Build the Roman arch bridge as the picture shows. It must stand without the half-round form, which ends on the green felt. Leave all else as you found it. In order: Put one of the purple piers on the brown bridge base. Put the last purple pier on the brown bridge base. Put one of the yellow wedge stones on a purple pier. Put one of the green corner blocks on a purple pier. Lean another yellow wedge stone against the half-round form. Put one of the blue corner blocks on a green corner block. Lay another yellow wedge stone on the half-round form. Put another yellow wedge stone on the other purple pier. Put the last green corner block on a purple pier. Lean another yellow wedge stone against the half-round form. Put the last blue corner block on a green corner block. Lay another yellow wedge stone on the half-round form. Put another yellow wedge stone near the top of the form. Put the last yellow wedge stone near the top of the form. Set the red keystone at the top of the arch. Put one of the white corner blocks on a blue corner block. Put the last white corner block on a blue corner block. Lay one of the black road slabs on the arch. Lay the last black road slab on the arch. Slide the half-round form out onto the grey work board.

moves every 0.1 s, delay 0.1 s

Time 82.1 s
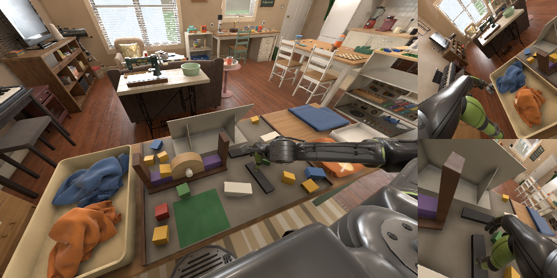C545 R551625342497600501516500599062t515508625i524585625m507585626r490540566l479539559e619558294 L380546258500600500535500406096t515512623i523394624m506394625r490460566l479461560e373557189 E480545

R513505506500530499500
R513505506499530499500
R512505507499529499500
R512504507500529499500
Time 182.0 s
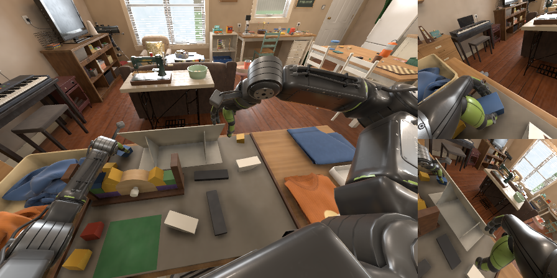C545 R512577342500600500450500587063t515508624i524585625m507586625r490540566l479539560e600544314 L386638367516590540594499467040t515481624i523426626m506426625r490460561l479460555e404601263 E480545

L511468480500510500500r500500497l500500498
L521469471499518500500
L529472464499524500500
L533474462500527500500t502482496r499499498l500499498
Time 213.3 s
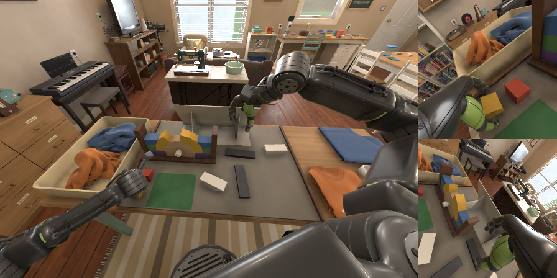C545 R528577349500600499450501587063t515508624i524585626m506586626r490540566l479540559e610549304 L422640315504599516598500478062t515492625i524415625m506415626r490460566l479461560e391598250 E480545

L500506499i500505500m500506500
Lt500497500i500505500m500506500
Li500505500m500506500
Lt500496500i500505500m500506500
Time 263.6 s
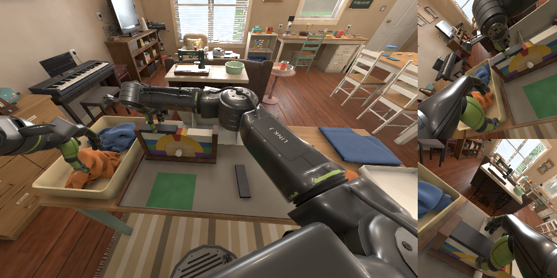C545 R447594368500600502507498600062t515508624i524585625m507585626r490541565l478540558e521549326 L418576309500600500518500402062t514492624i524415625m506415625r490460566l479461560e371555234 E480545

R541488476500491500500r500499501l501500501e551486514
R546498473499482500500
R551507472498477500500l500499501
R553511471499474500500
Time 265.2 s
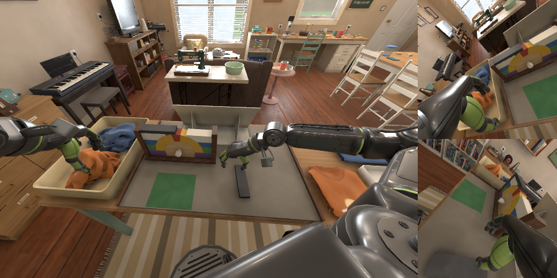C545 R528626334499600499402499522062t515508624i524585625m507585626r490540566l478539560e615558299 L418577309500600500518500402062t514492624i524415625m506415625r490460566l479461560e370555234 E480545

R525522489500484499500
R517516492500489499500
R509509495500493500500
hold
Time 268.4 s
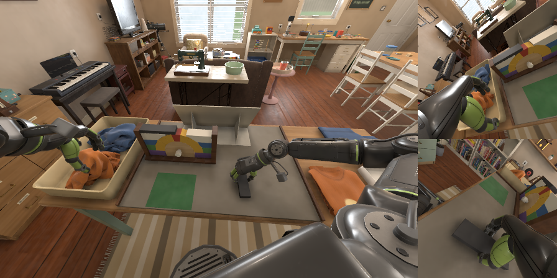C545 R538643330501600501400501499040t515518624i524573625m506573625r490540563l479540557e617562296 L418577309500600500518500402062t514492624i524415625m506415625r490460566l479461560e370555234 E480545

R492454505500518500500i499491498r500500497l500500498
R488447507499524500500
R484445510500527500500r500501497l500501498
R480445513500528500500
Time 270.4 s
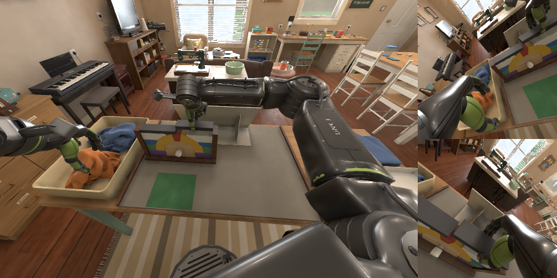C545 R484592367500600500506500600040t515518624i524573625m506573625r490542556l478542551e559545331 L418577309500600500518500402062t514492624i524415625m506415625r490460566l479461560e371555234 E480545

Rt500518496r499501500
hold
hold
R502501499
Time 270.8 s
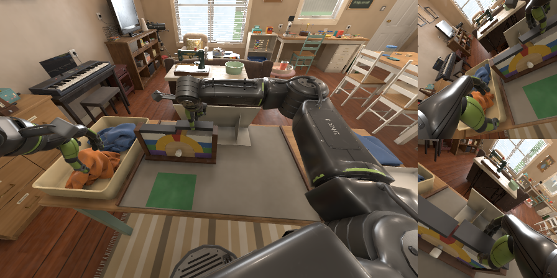C545 R484593368501600500506500600040t514518624i524573625m506573625r490543556l478542551e559546331 L418577309500600500518500402062t514492624i524415625m506415625r490460566l479461560e371555234 E480545

R503501499
hold
hold
hold
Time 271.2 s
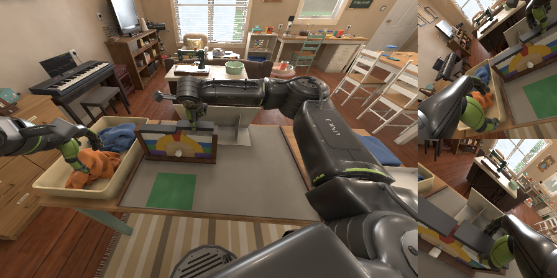C545 R485593368501600500506500600040t514518624i524573625m506573625r489543556l478542551e559546331 L418577309500600500518500402062t514492624i524415625m506415625r490460566l479461560e371555234 E480545

R499502499500501498500
R497504499500501496500
R498506499500501495500
R500508499500500496500
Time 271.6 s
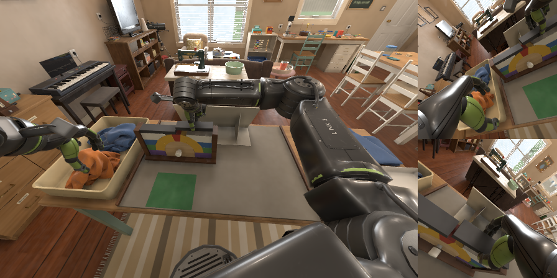C545 R484594368504600500507500600040t514518624i524573625m506573625r489543556l478542551e557546332 L418577309500600500518500402062t514492624i524415625m506415625r490460566l479461560e371555234 E480545

R500506500
R498503500
R497501499
R497501499
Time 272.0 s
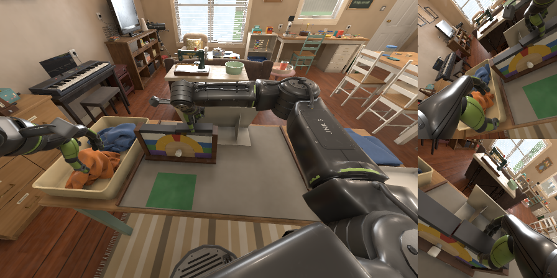C545 R483596368507600500507500600040t514518624i524573625m506573625r489543556l478542551e555546332 L418577309500600500518500402062t514492624i524415625m506415625r490460566l479461560e371555234 E480545

R499503499500500502500t502518497
R501505499500500504500
R501507499500500504500
R501508499500500503500
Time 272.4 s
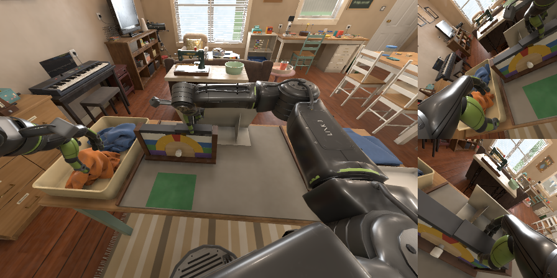C545 R482598368503600500507500600040t514518624i523573625m506573625r489543556l478542551e555548332 L418577309500600500518500402062t514492624i524415625m506415625r490460566l479461560e371555234 E480545

R502507499
R502505499501500501500
R501504499
hold
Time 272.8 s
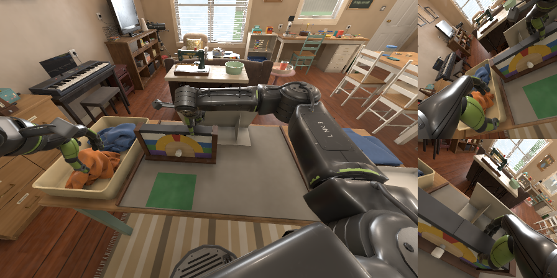C545 R483600368501600500507499600040t514518624i523573625m506573625r489543556l478542551e557549332 L418577309500600500518500402062t514492624i524415625m506415625r490460566l479461560e371555234 E480545

hold
Rt502514498i500494499m500494499
Rt501505500i500498500m500498500
Rt500499500i500501500m500501500
Rt500497500i500503500m500503500
Rt500495500i500505500m500505500
Rt500489500i500511500m500512500r500498503l501498504
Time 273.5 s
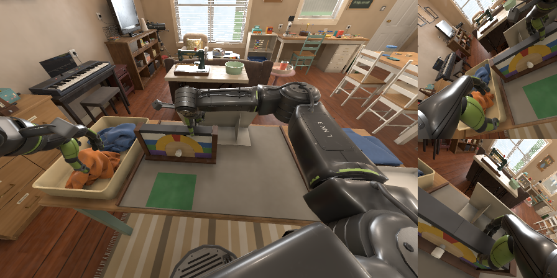C545 R483600368501600501507499600044t514516624i524575625m507575626r489543556l478542551e557550332 L418577309500600500518500402062t514492624i524415625m506415625r490460566l479461560e371555234 E480545

Rt501493500m500509500r501497504l500499503
Rt501497500r500498506l501498505
Rl500500503
Rr500500502l500500503
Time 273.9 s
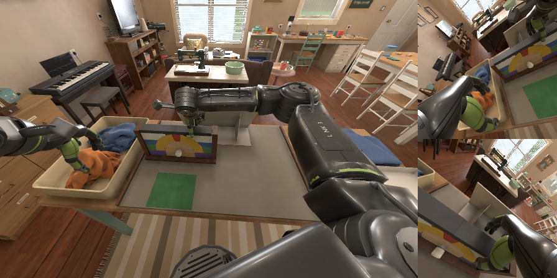C545 R483600367501600501507499600063t515507625i524585626m507585626r490540561l478540555e557550332 L418577309500600500518500402062t514492624i524415625m506415625r490460566l479461560e371555234 E480545

R502499500r500500502l500500502
R502492500r500500502
R503482499500499500500r500500502l501500501
R510472496500490501500r500500502l501500501e519482496
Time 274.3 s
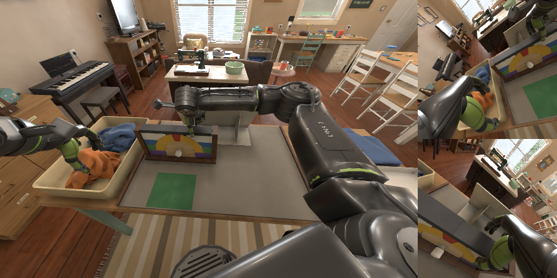C545 R483597368501600500507499600062t515508625i524585625m507585626r490540564l478540558e558548332 L418577309500600500518500402062t514492624i524415625m506415625r490460566l479461560e371555234 E480545

R519466492499481501500
R533467488499475501500l500499501
R541473486499472501500
R539479487499475501500
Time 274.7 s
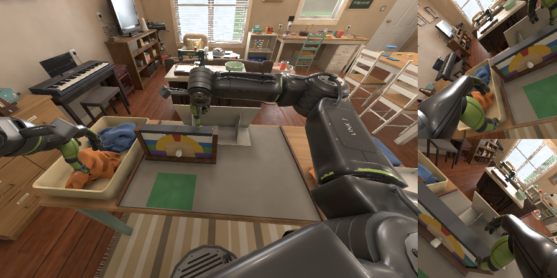C545 R491585365501600500482500598062t515508625i524585625m507585626r490540566l479539559e572543329 L418577309500600500518500402062t514492624i524415625m506415625r490460566l479461560e371555234 E480545

R532484489500480501500
R522489492500486500500
R513493495499491500500
R506497497
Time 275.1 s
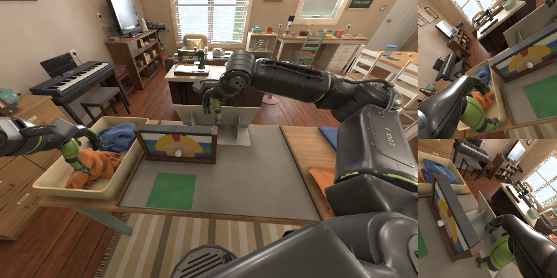C545 R505577360500600500452500588062t515508625i524585625m507585626r490540566l478539560e591544321 L418577309500600500518500402062t514492624i524415625m506415625r490460566l479461560e370555234 E480545

R502500498500499500500
hold
hold
B499501500
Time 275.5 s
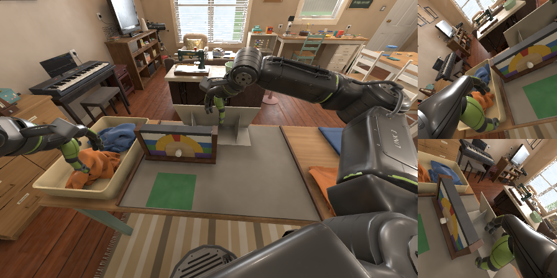C545 R506576360500600500450500586062t515508625i524585625m507585626r490540566l478539560e592544320 L418577309500600500518500402062t514492624i524415625m506415625r490460566l479461560e371555234 E480545

B492505500
R500500499 B481511501
B473516501
B475515501
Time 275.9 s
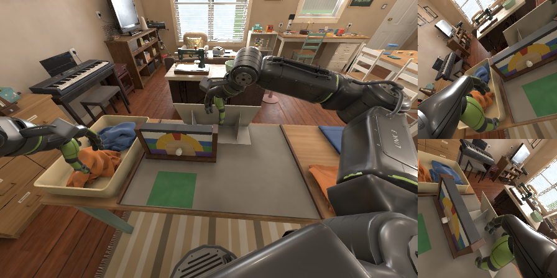C546 R506577359500600499450501586062t515508625i524585625m507585626r490540566l478539560e592544317 L418577308500600500518500402062t514492624i524415625m506415625r490460566l479461560e370555232 E480545

B486508501
hold
hold
L503503509499500500500
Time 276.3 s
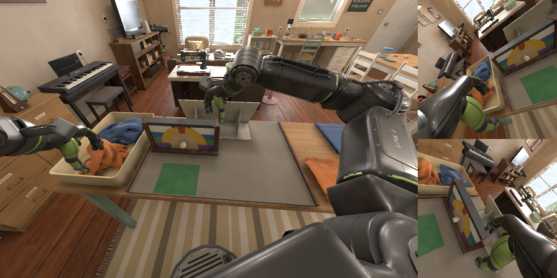C545 R506576361500600500450500586062t515508625i524585625m507585626r490540566l478539560e592544323 L418577310500600501518501402062t514492624i524415625m506415625r490460566l479461560e371556238 E480545

hold
hold
hold
hold
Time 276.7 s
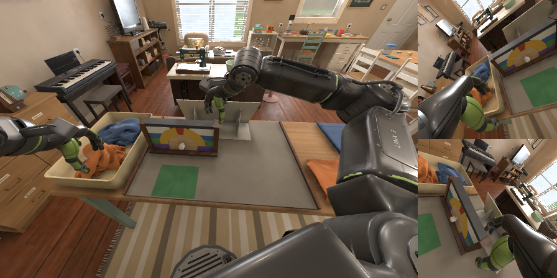C545 R506576359500600500450500586062t515508625i524585625m507585626r490540566l478539560e592544320 L418577309500600500518500402062t514492624i524415625m506415625r490460566l479461560e370555234 E480545

hold
hold
R496504500502497498500t500503500i500497500m500496500 L504505503499497498500
R490507498504492496500t500511500i500488500m500488500 L507509506498492495500
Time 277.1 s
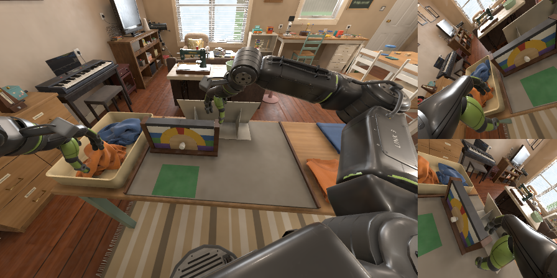C545 R506576360500600500450500587062t515508625i524585625m507585626r490540566l478539560e592544320 L418577309500600500518500402062t514492624i524415625m506415625r490460566l479461560e371555234 E480545

R481512498506487494500t500511500m500487500 L511516511496486491500
R474516499509482492500t500511500i500488500m500488500 L515522516495482488500
R469520499512479492500t500509500i500494500 L517525519495479486500
R468522498514477492500t500503500i500495500 L518527520496477485500
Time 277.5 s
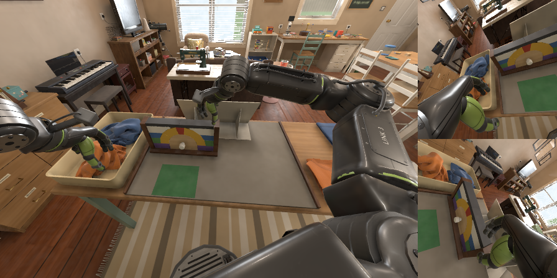C545 R498581360508599510434498575038t515519625i524573626m507572626r490540566l478539560e585545324 L423583314513599496536492407062t514492624i524415625m506415625r490460566l479461560e373558242 E480545

R468522497515477493500t500504500 L520527520497477484500
R469521497515477495500t500504499i500496499m500497499e480506508 L520527519498477484500
R469522497515477496500t500502500i500499500m500500499e485506506 L520527518499477484500
R470522498516477497500 L520528518500477484500t501495500i500506500m500505500e511520513
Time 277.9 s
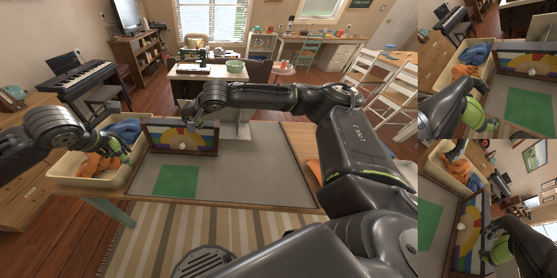C545 R484590360511593534412493548027t515525625i524567625m507568626r490540566l478539560e577549328 L432595323538593500561475425062t514492624i524415625m506415625r490460566l479461560e378566251 E480545

R471523499516477499500i500501500m500501500 L520528518502477483500e511520510
R473521501515478501500 L520526518503476483500t500495500i500505500m500505500e511520508
R480523504513481502500 L520529517503477484500t500496500i500503500m500504500
R486518506511484502500 L521528517505477484500t500498500i500501500m500501500
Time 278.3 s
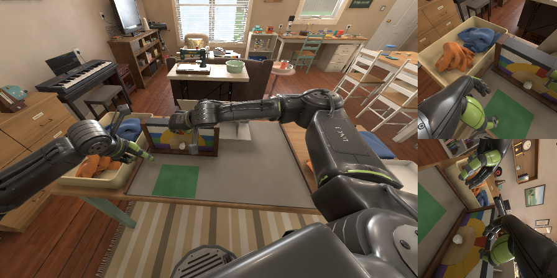C545 R471599361498582557401489513027t515525625i524567625m507568625r490540566l478539560e571554330 L441606333557580518575458449052t515487624i524421625m506419625r490460566l479461560e383575256 E480545

R494514506508489502500 L522528517506477484500t500492499i500504500m500504499r500499498l500499499
R498510504505493502500 L522527517506477484500t500498500i500502500m500502500r500499500l501500500
R501505503 L522527518507477485500t500492499i500505499m500505499r500500499l500500499
L523527518509476486500t500502500i500499500m500499500r500500501l500500501
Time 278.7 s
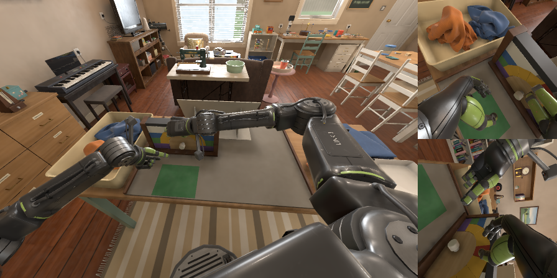C545 R466605364485574565401486493027t515525625i524568625m507568625r490540566l478539560e571559329 L450617342563563545577442472043t515481624i524424625m506423625r490459565l479461559e390589258 E480545

L523526519510477486500e535541500
R500501498500500500500 L522524519510478487500m500498501r500500501e546548495
L518520518509480489500e549544493
L514515517508484491500e546534494
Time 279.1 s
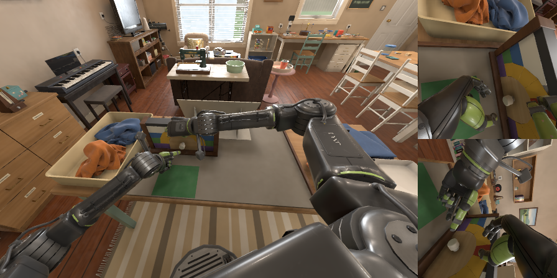C545 R466605365484574566401486493027t515525625i524568625m507568625r490540566l478539560e571559329 L459628352554543572570429490045t515483624i524423625m506423625r490459566l478461560e406607258 E480545

R500500499 L509509514507488494500e535521496
L504505509504492497500e523511499
L501502504502496499500
hold
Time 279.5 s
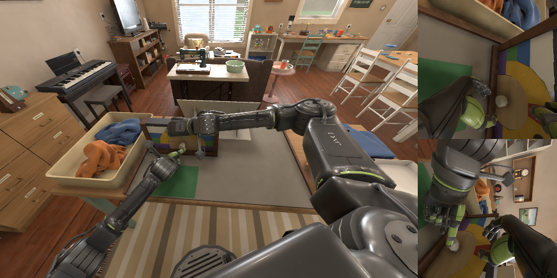C545 R466605365484574565401486493027t515525625i524568625m507568625r490540566l478539560e571559329 L462633359543531585565424496045t515483624i524423625m506423625r490460566l478461560e421618255 E480545

L499500499
hold
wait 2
R499501499
R498500499 L499500500
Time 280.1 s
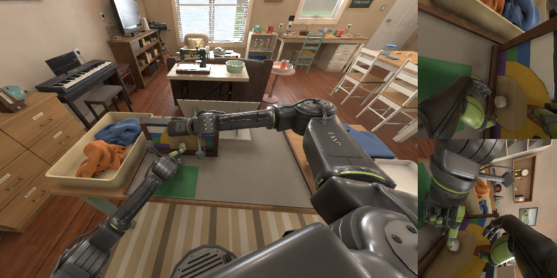C545 R466605365484574565401486493027t515525625i524568625m507568625r490540566l478539560e571559329 L463632359542531586564424496045t515483624i524423625m506423625r490460566l478461560e422618255 E480545

hold
hold
hold
R500504500 L499501504500499499500
R500507502 L498502509
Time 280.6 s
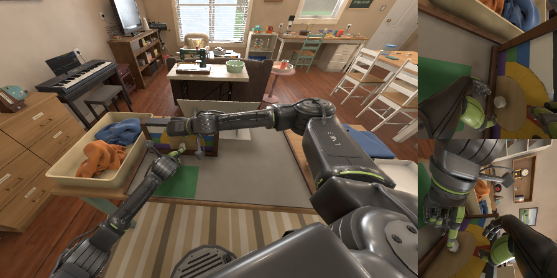C545 R465605365484574565401486493027t515525625i524568625m507568625r490540566l478539560e571559329 L462632359542531586565424496045t515483624i524423625m506423625r490460566l478461560e422618256 E480545

R500510505 L498501514
R500511507501500499500 L500500516
R500509506 L501500512
R501507505 L500501507
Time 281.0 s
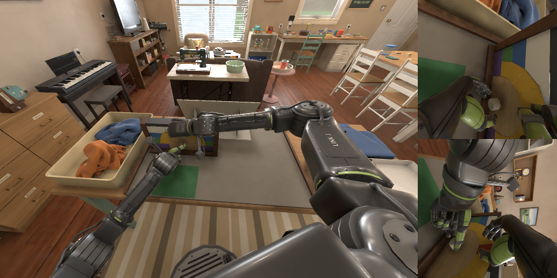C545 R466609368485574566401487492027t515525625i524568625m507568625r490540566l478539560e570561329 L462633366541530586564423497045t515483624i524423625m506423625r490460566l478461560e425616260 E480545

R501504504 L500500503
R500501503
hold
hold
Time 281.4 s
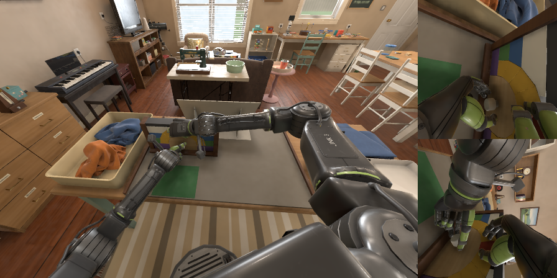C545 R466610370485574566401487493027t515525625i524568625m507568625r490540566l478539560e570562329 L462633367541530586564423497045t515483624i524423625m506423625r490460566l478461560e425615261 E480545

Lt500495500i500505500m500505500
hold
Li500505500m500505500
Lt500496500i500504500m500505500
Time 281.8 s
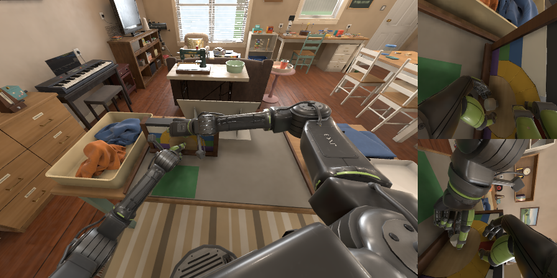C545 R466610370485574566401487492027t515525625i524568625m507568625r490540566l478539560e570561329 L462633367541530586564423497036t515479624i524428625m506428625r490460566l478461560e425615261 E480545

Li500504500m500505500
Lt500497500i500504500m500505500
Lt500497500i500504500m500505500
Lt500497500i500504500m500505500
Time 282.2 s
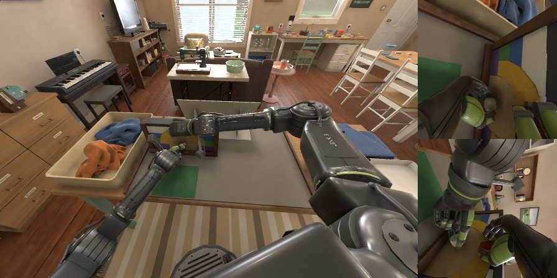C545 R466610370485574566401487492027t515525625i524568625m507568625r490540566l478539560e570561329 L462633367541530586564423497027t515475624i524433625m506434625r490460566l478461560e425615261 E480545

Lt500497500i500505500m500505500
Lt500496500i500505500m500500499
Lt500499500i500501500m500502499
Lt501488497i499505498m500507497r500500498l500500498
Lt502477492i498511496m499513495r500500497
Lt502478493l501500497
Lt502478493m500512495r500500497
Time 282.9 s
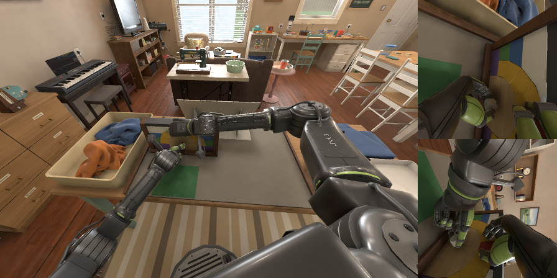C545 R466610370485574566401487492027t515525625i524568625m507568625r490540566l478539560e570561329 L462633367541530586564423497020t515472624i524437625m506437625r490460564l478461558e425615261 E480545

Li498511496r500500497l501499497
Lr500500497
Lr500500497l500500498
Lt502477492m499512495r500500497l500500498
hold
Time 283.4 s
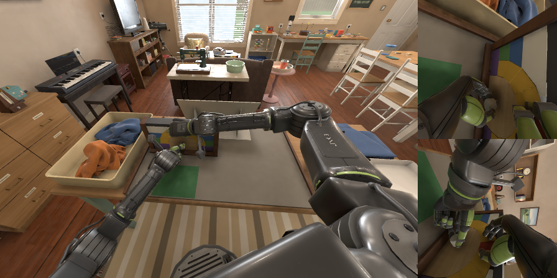C545 R466610370485574566401487492027t515525625i524568625m507568625r490540566l478539560e570561329 L462633367541530586564423497020t515472624i523437625m507437625r490460560l479460555e425615261 E480545

L499500497t502476492i499512496m499513495r500499498l500499498
L499501494t502476492l500499498
L499501490t502475491i498513496m500514494
L498501487r499499499l500499499
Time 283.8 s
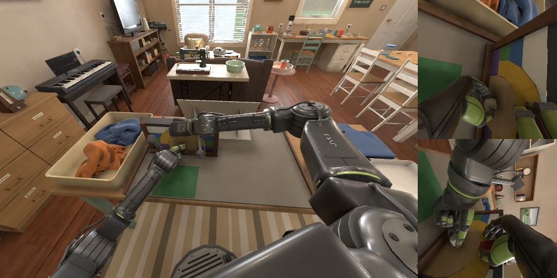C545 R466610370485574566401487492027t515525625i524568625m507568625r490540566l478539560e570561329 L462633366541530586564423497020t516472624i524437625m506437625r491459557l479459552e425616260 E480545

L498501486e493501495
L499500486t502474491m499514494r499499499
L499500485t502473490i498514495r500499499
L499500485m499515493
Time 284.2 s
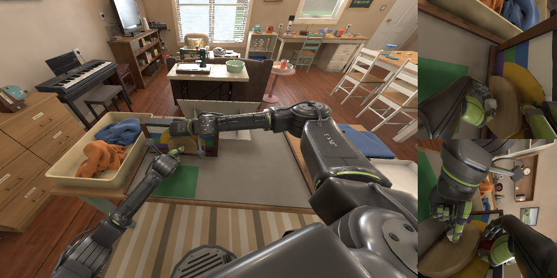C545 R466610370485574566401487492027t515525625i524568625m507568625r490540566l478539560e570561329 L462633361541531586564423497020t516472624i524437625m506437626r490458556l478458551e422618255 E480545

L498501486t502472489
L498500486
L499500484t502471489i497515495m499516493
L499499482
